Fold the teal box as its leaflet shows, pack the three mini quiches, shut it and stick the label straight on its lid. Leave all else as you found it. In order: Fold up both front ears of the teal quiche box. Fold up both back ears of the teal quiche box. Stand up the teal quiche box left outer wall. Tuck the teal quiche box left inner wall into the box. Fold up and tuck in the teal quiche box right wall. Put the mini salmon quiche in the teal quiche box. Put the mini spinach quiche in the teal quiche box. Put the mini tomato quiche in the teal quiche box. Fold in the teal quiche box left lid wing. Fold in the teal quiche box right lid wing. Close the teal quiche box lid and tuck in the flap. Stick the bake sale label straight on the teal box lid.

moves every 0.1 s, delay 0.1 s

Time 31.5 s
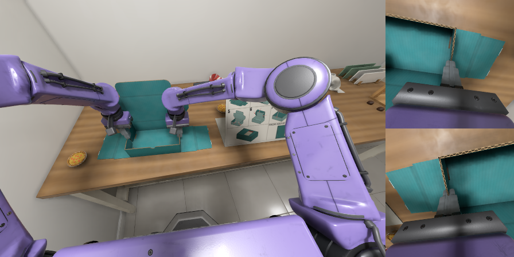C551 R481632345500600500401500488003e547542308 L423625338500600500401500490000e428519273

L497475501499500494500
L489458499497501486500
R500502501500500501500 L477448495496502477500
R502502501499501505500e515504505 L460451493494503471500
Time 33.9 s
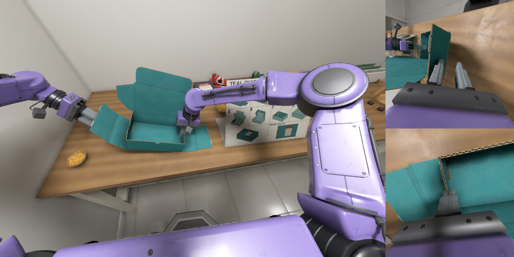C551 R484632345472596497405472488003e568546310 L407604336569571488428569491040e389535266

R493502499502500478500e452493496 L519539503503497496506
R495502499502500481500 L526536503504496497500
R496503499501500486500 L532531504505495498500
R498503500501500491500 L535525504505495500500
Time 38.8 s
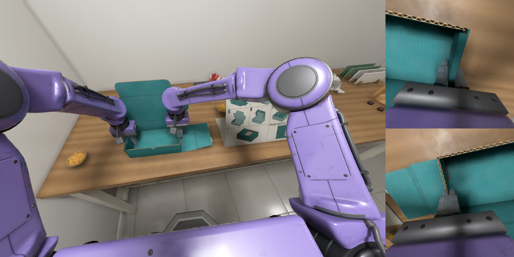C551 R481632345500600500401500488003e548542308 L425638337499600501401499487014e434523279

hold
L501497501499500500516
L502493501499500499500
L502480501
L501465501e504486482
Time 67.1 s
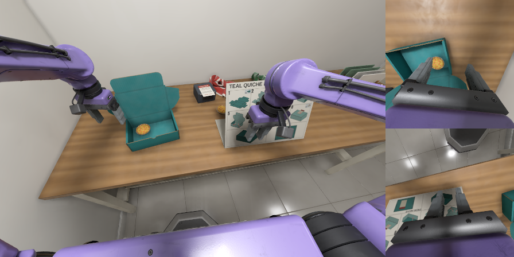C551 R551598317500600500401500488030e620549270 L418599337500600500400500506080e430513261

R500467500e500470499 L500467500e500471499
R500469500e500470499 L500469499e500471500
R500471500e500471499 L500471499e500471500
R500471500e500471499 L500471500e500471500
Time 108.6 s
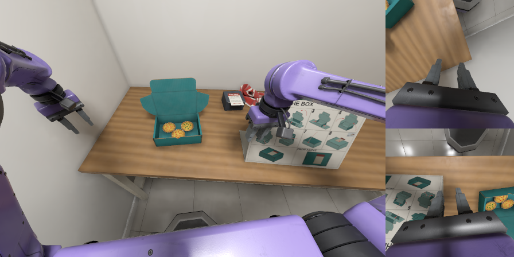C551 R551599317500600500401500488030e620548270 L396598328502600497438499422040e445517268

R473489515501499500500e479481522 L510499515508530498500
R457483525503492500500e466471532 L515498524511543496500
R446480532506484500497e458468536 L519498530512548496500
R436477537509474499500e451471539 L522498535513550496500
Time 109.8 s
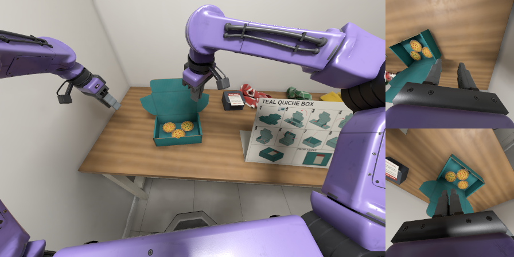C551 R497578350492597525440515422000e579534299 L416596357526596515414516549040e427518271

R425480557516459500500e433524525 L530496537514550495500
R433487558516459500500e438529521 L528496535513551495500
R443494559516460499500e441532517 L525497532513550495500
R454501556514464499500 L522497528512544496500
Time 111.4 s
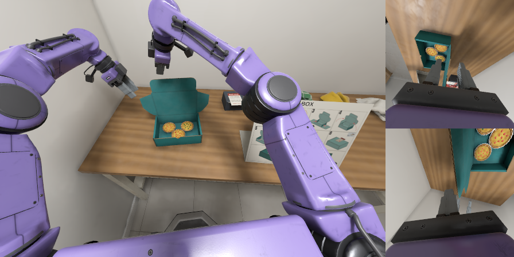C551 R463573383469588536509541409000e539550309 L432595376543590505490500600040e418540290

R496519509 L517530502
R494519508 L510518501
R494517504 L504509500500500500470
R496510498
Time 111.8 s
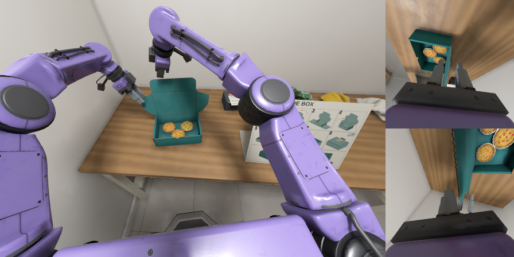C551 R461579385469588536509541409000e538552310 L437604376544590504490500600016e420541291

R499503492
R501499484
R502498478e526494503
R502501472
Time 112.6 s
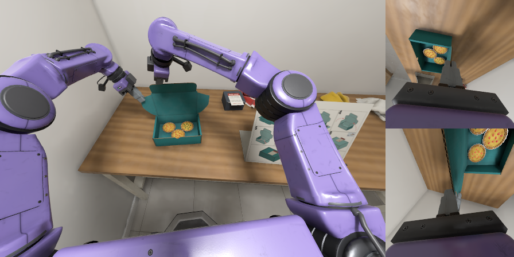C551 R461582374469587538508542410000e548550312 L437604376544590504492499600002e420541292

R503531479e520507504
R502536486e516512505
R501538493
R501536500499500500500
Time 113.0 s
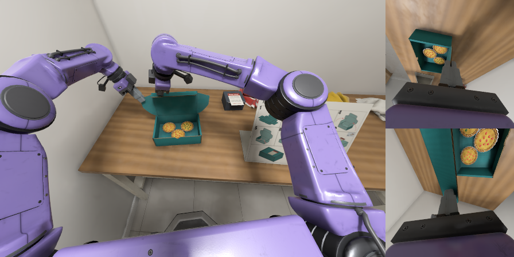C551 R462590368469587537509542410000e555551313 L437604377544590505491499600002e420541292

R500532505
R500525507
R500515505
R501498500
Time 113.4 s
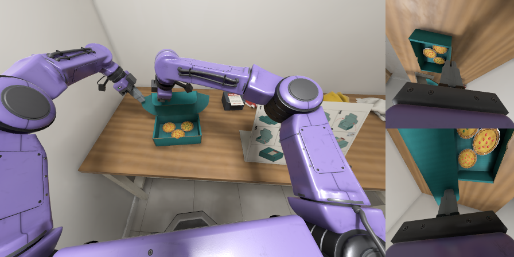C551 R462598369468587537508542409000e556554314 L437604377544590505491499600002e420541292

R502481495
R503467496e500487495
R505459499e499486495
R516461505e507489496
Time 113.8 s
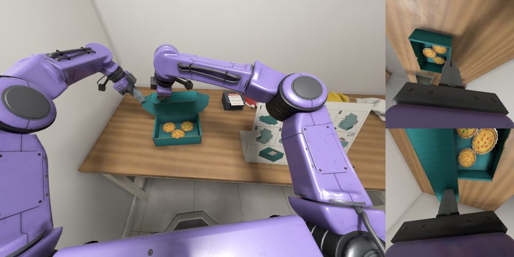C551 R462593367468587537509541409000e556552313 L437604377544590504490500600002e420541292

R530468510e519492497
R548477515496500501500e533498498
R562485518491499503500e541505499
R574491521487499504500e546511499
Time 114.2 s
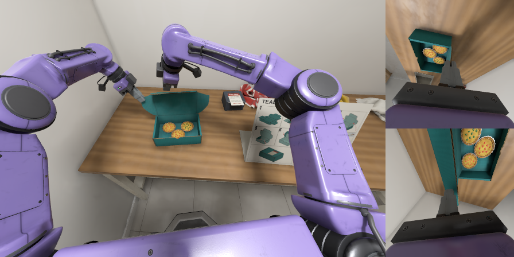C551 R472583370468588535508540409000e561550312 L437605377544590505490500600002e420541292

R580496522484498505517e545514498
R584500523483498505500e541516497
R585505523482498505525e534517497
R579515522482498505500e524518500
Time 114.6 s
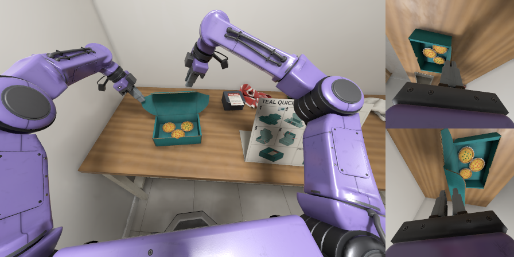C551 R496581377463591520508525404031e574553312 L437604377544590504490500600002e420541292

R570525521482499505506e515521502
R552536518483499505500
R535541514485499504500
R519533508
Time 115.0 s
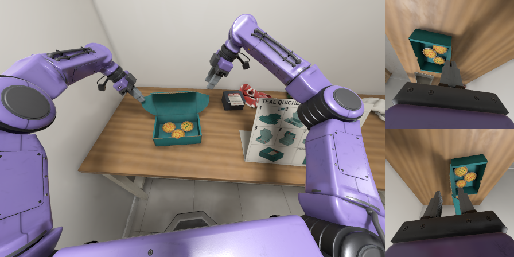C551 R516589383458591503509507401040e581559312 L437604376544590504490500600002e420541292

R508520504
hold
hold
hold
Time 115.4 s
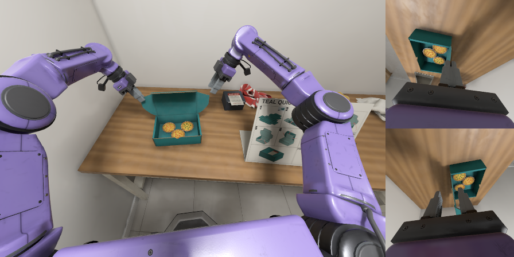C551 R520595385456590497510501400040e580563313 L437604377544590504490500600002e420541292

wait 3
R499500500
hold
hold
R492514497500501500500
R486526494500502500496
R485530493 L499500500500501500500
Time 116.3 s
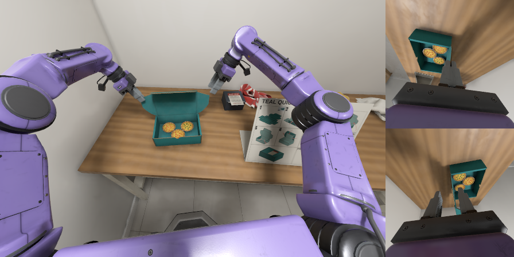C551 R519596385457590497509501400040e580563313 L437604377544590504490500600002e420541292

R488524496
R493514498
R496507499500500500464 L499500500500501500500
hold
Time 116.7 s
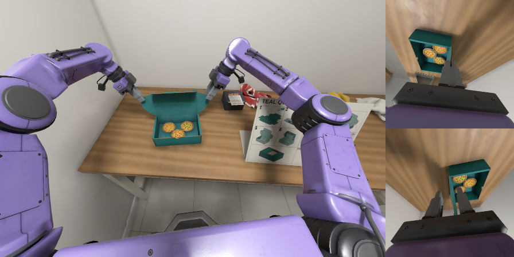C551 R515604383457590497508501400036e581566313 L437604376544590504491500600002e420541292

hold
hold
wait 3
Le494501500
Le486504499
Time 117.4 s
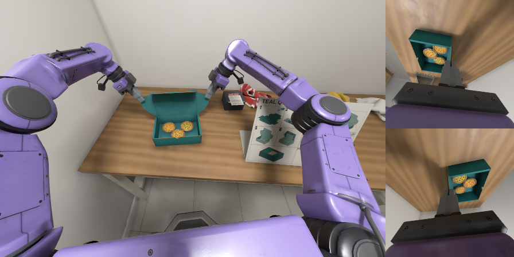C551 R515604383457590497508501400002e581566313 L437604377544590504492500600002e420542292

Le478508498
Le475511498
Le474514498
L500501500e474516499
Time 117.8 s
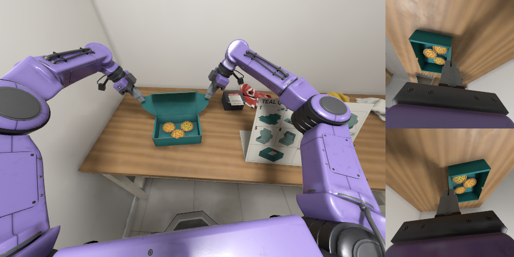C551 R515605383457590497508501400002e581566313 L437604377543590504492500600002e415543291

Le475518499
Le477520500
Le478522500
Le480524501
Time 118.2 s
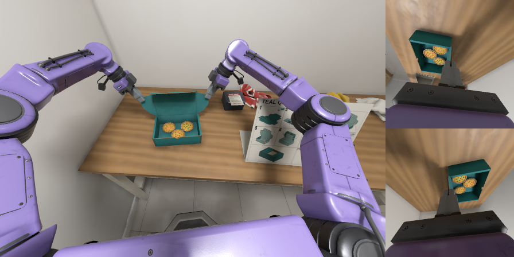C551 R515605383457590497508501400002e581567313 L437604377543590504492500600002e408548291

Le482525501
Le484527502
Le485528501
Le488529504
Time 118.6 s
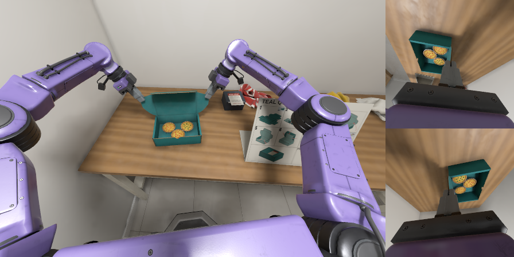C551 R515604383457590497508501400002e581566313 L437604377542590504492500600002e403555291

Le490529503
R500500498500505500500e507503498 L501501498500495498500e486525498
R500500493500517500500 L502501492500483498500
R499500487500530501500 L504501487500470498500
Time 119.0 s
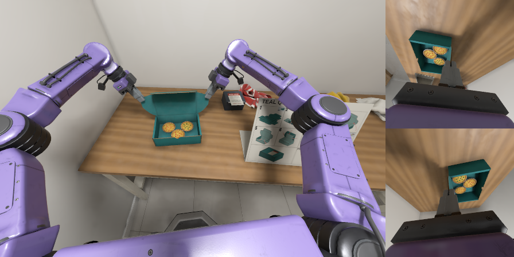C551 R515605383457590498507501400002e582567313 L437604376542590504491500600002e399563292

R498500483500539501500 L506500483500461498500e459496467
R496500481500543501500 L508500482500457498500
R493500481499544501500e523484484 L510500483500456498500
R491500483499545500500e513480487 L512500484500456499500
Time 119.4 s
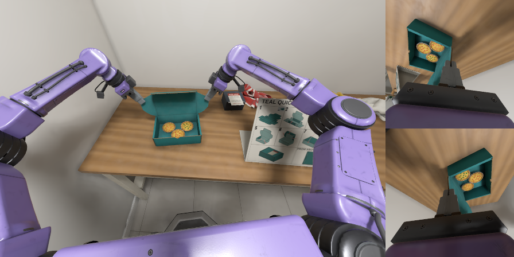C551 R514605379458590513473501404002e592564308 L438604373539590519457499590002e388563284

R489500483499545500500e503479492 L514500485499456499500
R487499484499545500500e494474495 L516500486499456499500
R486499486499544500500e485472499 L517500488499456499500
R484499488500544500500e477470501 L518500490500456499500
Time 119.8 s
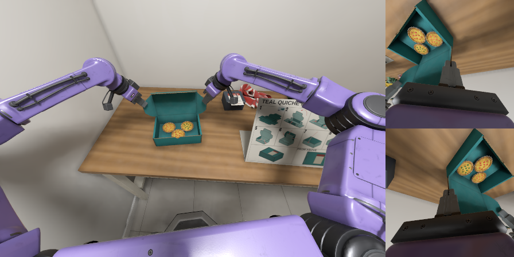C551 R512605374468590531431501428002e595558305 L442604368526590536420499561002e383557277

R483500491500544500500e468469503 L519500493500456500500
R482500493500544500500e460469504 L520500495500456500500
R481499495500544500500e452469505 L520500498500456500500
R483501494503539501500e456472502 L518501497503461499500
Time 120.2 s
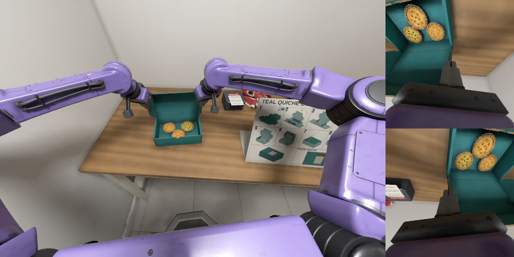C551 R507605370486590542405500467002e587549305 L447604365507590544401500517002e389548278

R489505489511527502500e474477496 L513505490511473499500
R495510482519515502500e492482491 L507510483519485500500
R499514477525506502500e503486490 L504515477525494501500
R501517475527502502500e502489492 L502518475527498502500
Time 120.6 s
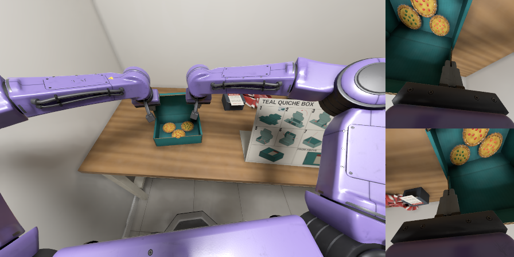C551 R503606367500585552400500501002e577541304 L452606363492585552402501483002e397539278

R502519476528500502500e497492496 L502520476528500502500
R502521478529500502500e489496501 L502522478528500502500
R502523480529500502500 L502524480528500502500
R501521483526500503500 L502522483525500501500
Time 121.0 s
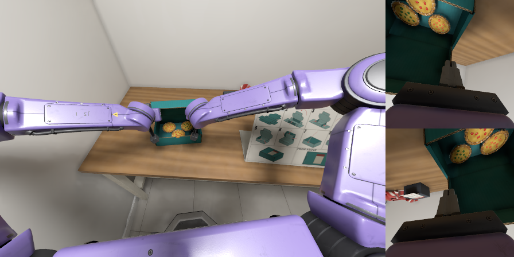C551 R503612360499566575400497502002e577538303 L452611356489566574402503482002e394539275

R500514488518500502500 L502516488517500501500
R499507494 L501509494509500500500
hold
hold
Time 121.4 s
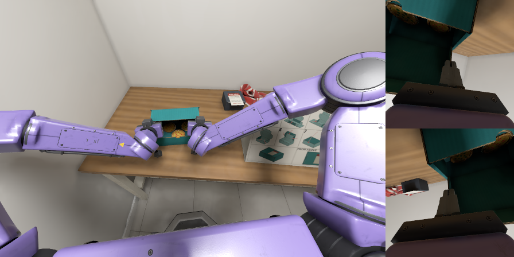C551 R504617356498548588400495501002e571539305 L453617352488548587402506483002e395542279

hold
hold
Le503496500
Le513485499
Le525472497
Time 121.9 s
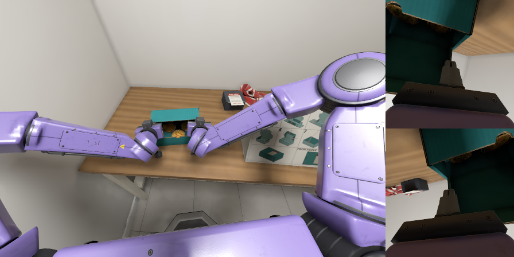C551 R503617356498547588400494501002e570539305 L453617351488547588402506483002e395542279

Le536464495
Le543461494
Le537468494
hold
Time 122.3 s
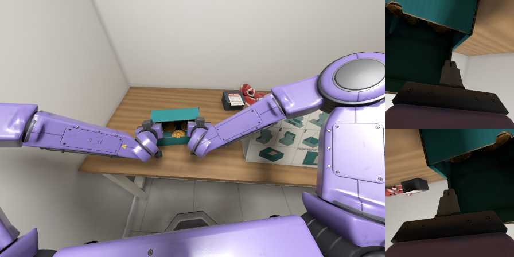C551 R503617356498547588400494501002e570539305 L453617351488547588402507484002e403534278

hold
hold
hold
hold
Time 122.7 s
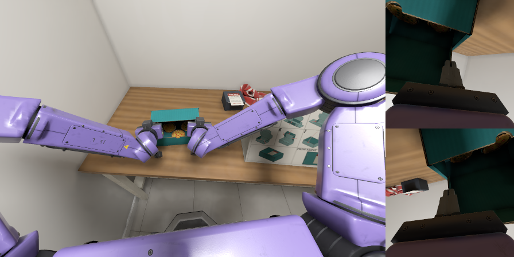C551 R503617356498547588400494501002e570539305 L453617351488547588402506484002e409529277

R500500500500500500540
hold
hold
hold
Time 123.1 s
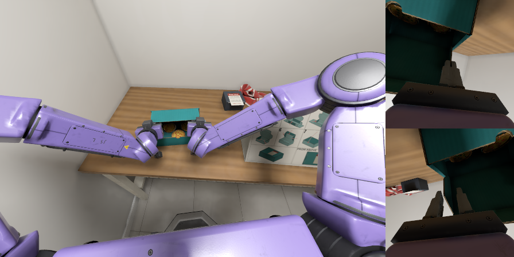C551 R503617356498547588400494501042e570539305 L453617351488547588402506484002e410529277

R500498496
R500492485
R502484476499496498500
R506476478494485490500
